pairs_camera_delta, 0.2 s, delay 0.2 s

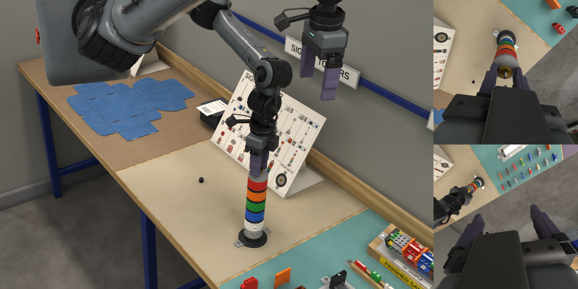R 207 -128 1136, -3 83 55, 27 54 -80, 94. L 116 65 1531, -3 83 55, -50 47 -73, 34. Base. Camera 1160, 3 -83 -55

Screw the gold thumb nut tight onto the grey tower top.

R: position x=+0 y=+0 z=+0 | L: position x=-1 y=+0 z=+0 rotation rx=+0.0 ry=-0.4 rz=-0.2 grip=-21 | base forward=+0 left=+0 turn_left=+0.0
